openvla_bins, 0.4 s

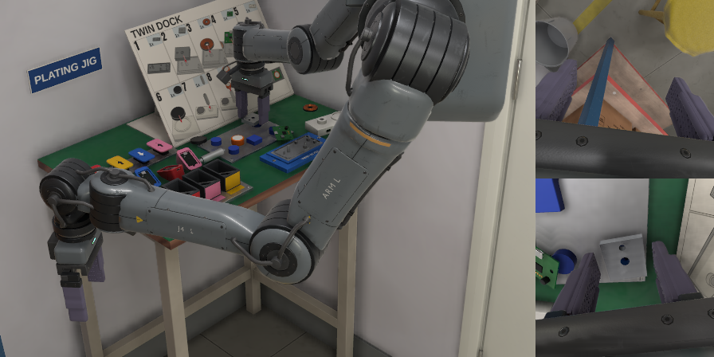R -37 -159 2109, 3 86 51, -80 -29 53, 56. L -299 191 1396, 3 86 51, -10 51 -86, 94. Base. Camera 1783, -3 -86 -51

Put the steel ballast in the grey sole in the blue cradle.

128 128 128 128 128 128 81 128 128 128 128 128 128 255 128 128 128
